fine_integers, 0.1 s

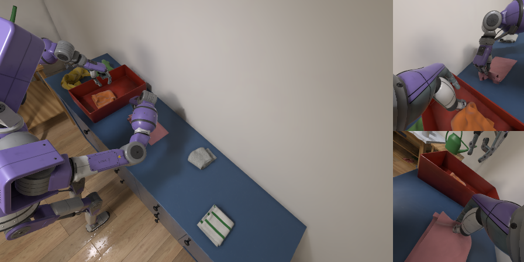R 561 5 59, -1 -2 -100, 4 100 -2, 0, tips 15 36 125, 17 51 125, 7 45 63, -10 44 56. L 504 186 183, 1 -20 -98, -91 41 -9, 18, tips 15 -24 125, 15 -70 125, 7 -43 74, -10 -40 66. Base. Camera 180 -614 1000, 49 26 -83, 67 -73 16
56107,452,5902,-691,-31347,344,0,1460,3606,12531,1696,5068,12544,661,4509,6255,-1003,4354,5567,50406,18557,18311,16374,-25513,2625,1755,1489,-2385,12454,1532,-6951,12511,656,-4329,7379,-1006,-4010,6636,0,0,0

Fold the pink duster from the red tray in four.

56177,1376,5166,-685,-31349,1021,0,1800,6597,11256,2233,2259,11072,664,4436,6320,-1001,4357,5560,50412,18565,18300,16369,-25509,2633,1732,1486,-2394,12454,1538,-6991,12485,651,-4351,7303,-1008,-4009,6646,19,2,-1
